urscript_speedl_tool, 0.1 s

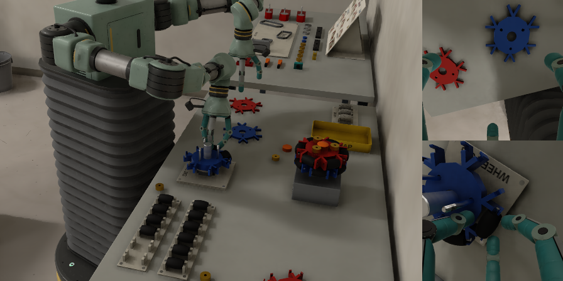R 25 766 1317, -8 94 -33, 23 34 91, 35, tips 0 -35 146, 18 11 148, -18 11 148. L 118 652 1572, 0 100 -1, -2 -1 -100, 139, tips 0 78 147, 67 -39 146, -67 -39 147. Base. Camera 1651, 1 50 87, 100 -2 0

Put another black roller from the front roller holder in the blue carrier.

speedl(in_tool([0.000, -0.001, -0.014, 0.00, 0.00, 0.00]), a=5) # right
rq_move(193) # right
set_thumb([0.000, 0.000, 0.000]) # right
set_index([0.000, 0.000, 0.000]) # right
set_middle([0.000, 0.000, 0.000]) # right
speedl(in_tool([0.000, 0.000, 0.000, 0.00, 0.00, 0.00]), a=5) # left
rq_move(6) # left
set_thumb([0.000, 0.000, 0.000]) # left
set_index([0.000, 0.000, 0.000]) # left
set_middle([0.000, 0.000, 0.000]) # left
set_base([0.000, 0.000, 0.00])
